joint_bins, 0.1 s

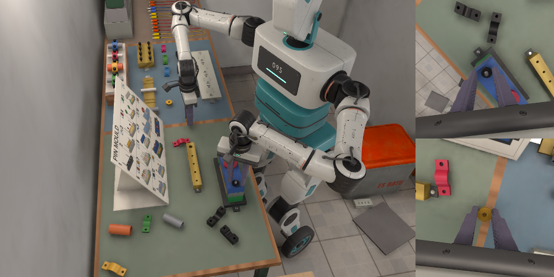R joints 95 62 -106 126 -95 79 -95, 358 -249 36, 0 0 -100, -35 -94 0, 28. L joints 88 41 -80 108 91 -99 -79, 433 165 128, 0 0 -100, 57 -82 0, 31. Torso joints 370. Base. Camera 933 717 1110, -39 -56 -73, -82 57 0

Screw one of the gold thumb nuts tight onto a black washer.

131 116 134 128 134 132 129 1 127 136 129 128 128 128 120 63 128 128 128 128
